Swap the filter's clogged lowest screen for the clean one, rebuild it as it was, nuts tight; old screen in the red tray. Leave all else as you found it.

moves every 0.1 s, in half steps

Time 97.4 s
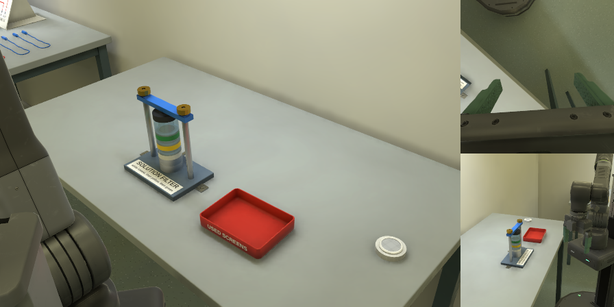C534 R372618454500600500401500486110e419520385

R502498500500500500460
R512498505500510500460
R527496513500524502460
R549492526500544502460
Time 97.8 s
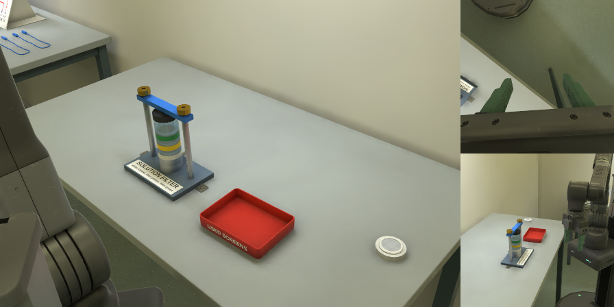C534 R375617456500600500400500498070e420520385

R570486539500564500468
R584484548500578500500
R590484550500584500500
R592486550500586498500
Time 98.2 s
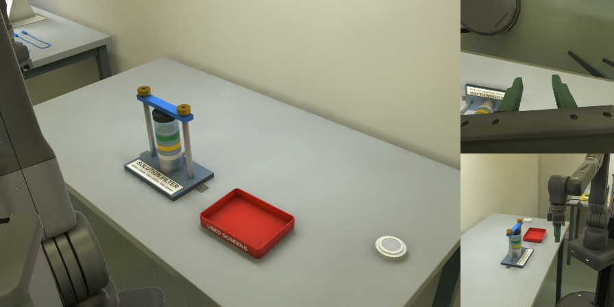C534 R393614467499600500415500553044e424520387

R592486552500586498500
R590484552500586500500
R590484550502586500500
R592484550502586498500
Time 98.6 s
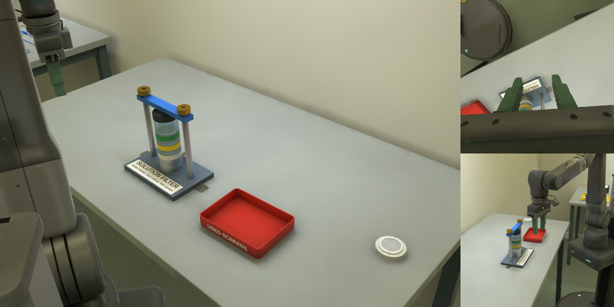C534 R412611478499600500465500594044e428520392

R592484550500586498500
R590486552500584500500
R590486550500584500500
R590484550500586498500
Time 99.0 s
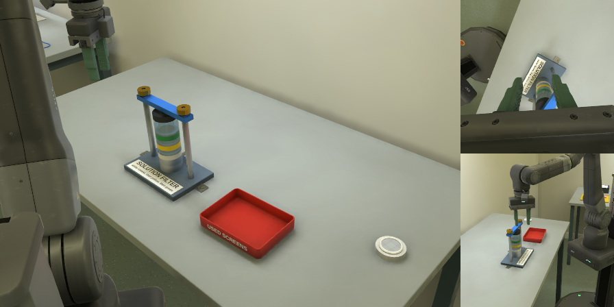C534 R432608489499600500527500596044e432522400

R590484550500586498500
R580492544500580498500
R564506535500574498500
R541516522502560498500
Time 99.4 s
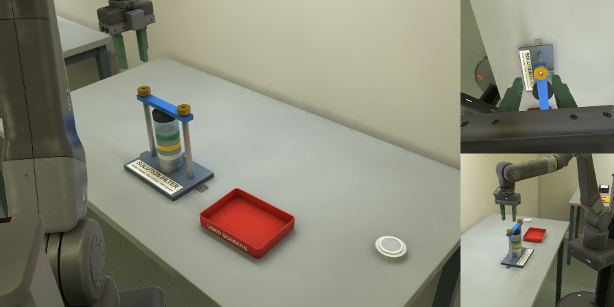C534 R448608499500600499576500565044e436526409

R518520509502540500500
R504516500500522500500
hold
R498500498
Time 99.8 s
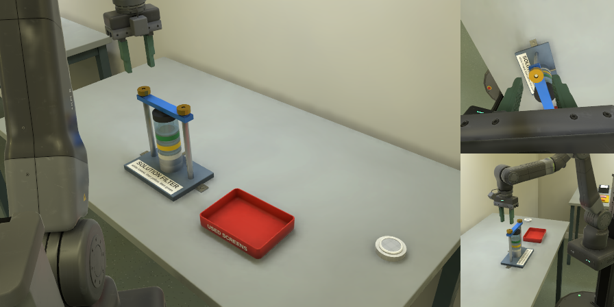C534 R449611500500600499584500554044e437527411

hold
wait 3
R500498496
hold
hold
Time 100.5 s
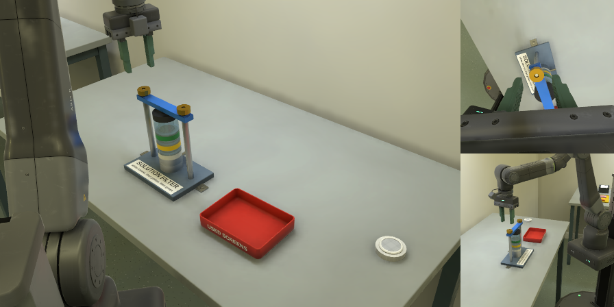C534 R449611499500600499584500554044e437527411

hold
R500518492502502500500
R503538486502504500500
R505552484502506500500
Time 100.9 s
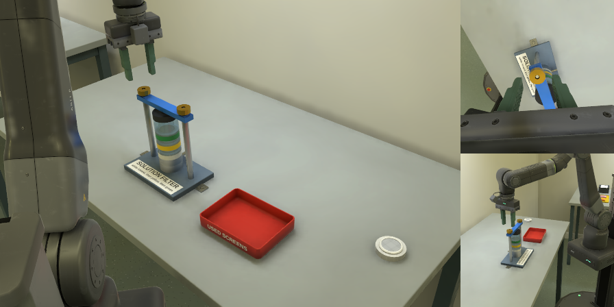C534 R449616498500600500585500552044e437527411

R505554488500506500500
R502544492500504500500
R500528496
R500514496
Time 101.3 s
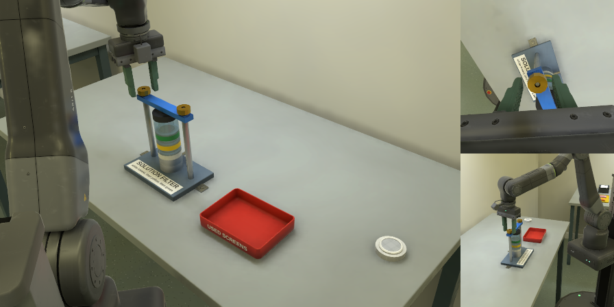C534 R450625497500600500587500550044e437528413

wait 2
R500498498500500500460
R500498498500500500460
R500498498500500500460
hold
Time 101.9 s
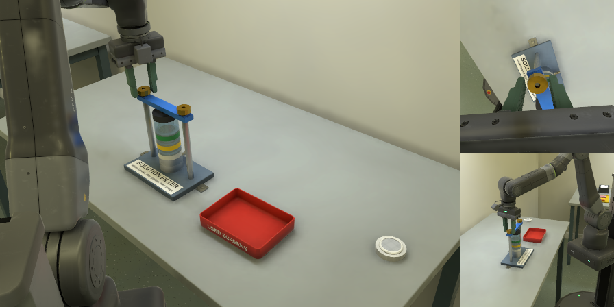C534 R450625497500600500587500550028e437528413

R498498498500500500472
hold
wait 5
R498498498500458500500
R498498498500414500500
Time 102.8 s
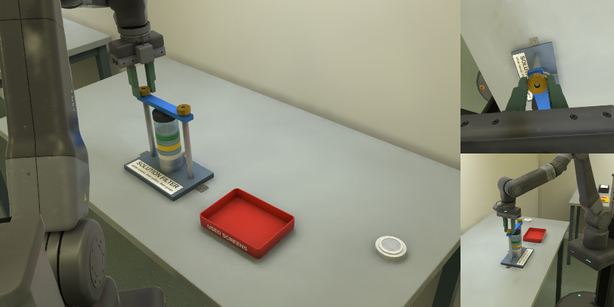C534 R450625497500600500575500567028e437528413

R498498498500390500500
R498498498500382500500
R498498498500380500500
R498498498500380500500
